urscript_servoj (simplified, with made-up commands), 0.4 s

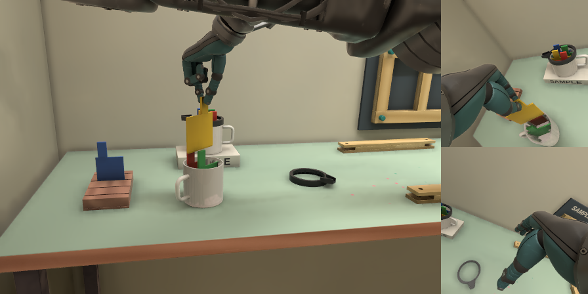R joints 113 11 -88 93 -105 91 -87, 517 83 355, 3 11 -99, 99 -17 2, 96, tips 15 -12 123, 21 106 124, 4 106 125, -13 107 122. L joints -23 98 28 128 57 -85 86, 470 429 224, 5 5 -100, -73 -68 -7, 0, tips 15 -39 125, 17 -55 126, 7 -45 64, -10 -42 56. Torso joints 412. Base. Camera -277 531 338, 94 -17 -28, -18 -98 1
right: servoj([1.9757, 0.1877, -1.5272, 1.6170, -1.8327, 1.5912, -1.5159])
right: rq_move(0)
right: set_thumb([0.015, -0.012, 0.123])
right: set_index([0.021, 0.106, 0.124])
right: set_middle([0.004, 0.106, 0.125])
right: set_ring([-0.013, 0.107, 0.122])
left: servoj([-0.4045, 1.7048, 0.4826, 2.2312, 0.9968, -1.4850, 1.5003])
left: rq_move(255)
left: set_thumb([0.015, -0.039, 0.125])
left: set_index([0.017, -0.055, 0.126])
left: set_middle([0.007, -0.045, 0.064])
left: set_ring([-0.010, -0.042, 0.056])
set_torso([0.412])
set_base([0.000, 0.000, 0.0000])

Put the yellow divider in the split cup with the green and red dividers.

left: servoj([-0.4609, 1.7082, 0.4321, 2.2405, 0.9222, -1.4306, 1.5629])
left: set_thumb([0.016, -0.048, 0.122])
left: set_index([0.018, -0.046, 0.123])
left: set_middle([0.007, -0.045, 0.063])
left: set_ring([-0.010, -0.042, 0.057])
